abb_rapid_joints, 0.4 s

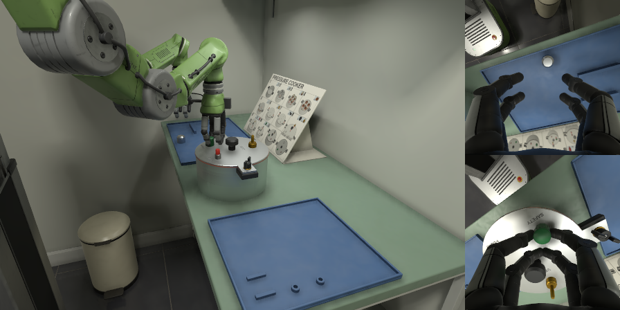R joints -43 21 19 65 131 133 120, 451 143 143, 0 0 -100, 60 80 0, 19, tips 17 -18 146, 18 18 146, -18 5 145, -18 -4 145. L joints 38 7 40 59 130 134 -24, 451 490 148, 0 0 -100, 44 90 0, 61, tips 19 38 146, 18 -39 147, -18 -39 146, -18 39 146. Torso joints 845. Base. Camera 141 -639 465, 39 82 -41, 90 -43 -1
T_ROB_R: MoveAbsJ [-42.6,21.1,19.1,65.4,130.6,133.5,120.5], vmax, fine, tool0;
T_ROB_R: g_MoveTo 19.3;
T_ROB_R: Set_thumb [16.6,-17.7,145.5];
T_ROB_R: Set_index [18.4,17.7,145.7];
T_ROB_R: Set_middle [-18.4,4.6,145.1];
T_ROB_R: Set_ring [-18.4,-4.5,145.0];
T_ROB_L: MoveAbsJ [38.3,6.6,39.6,59.5,130.5,133.9,-24.2], vmax, fine, tool0;
T_ROB_L: g_MoveTo 61.1;
T_ROB_L: Set_thumb [18.8,38.4,146.5];
T_ROB_L: Set_index [18.4,-38.7,146.8];
T_ROB_L: Set_middle [-18.4,-38.8,146.3];
T_ROB_L: Set_ring [-18.4,38.8,146.4];
Set_torso [844.7];
Set_base [0.0,0.0,0.0];

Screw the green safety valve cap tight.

T_ROB_R: MoveAbsJ [-42.6,21.1,19.1,65.4,130.5,133.7,120.6], vmax, fine, tool0;
T_ROB_R: g_MoveTo 22.6;
T_ROB_R: Set_thumb [16.6,-20.0,145.2];
T_ROB_R: Set_index [18.4,19.6,145.7];
T_ROB_R: Set_middle [-18.4,5.7,145.2];
T_ROB_R: Set_ring [-18.4,-5.6,145.1];
T_ROB_L: Set_thumb [18.8,38.6,146.5];
T_ROB_L: Set_index [18.4,-38.6,146.8];
T_ROB_L: Set_middle [-18.4,-39.1,146.3];
T_ROB_L: Set_ring [-18.4,39.4,146.3];
